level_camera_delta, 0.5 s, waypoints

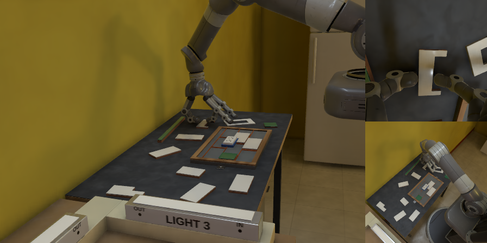R 63 451 1477, 10 99 -4, 93 -11 -36, 27, tips 0 -27 158, 30 124 157, 0 24 160, -30 121 160. Base. Camera 462, -1 29 96, 100 5 0

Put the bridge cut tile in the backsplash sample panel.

R500502500500500500493t500505500i500501500m500496500r500504497 B501500500
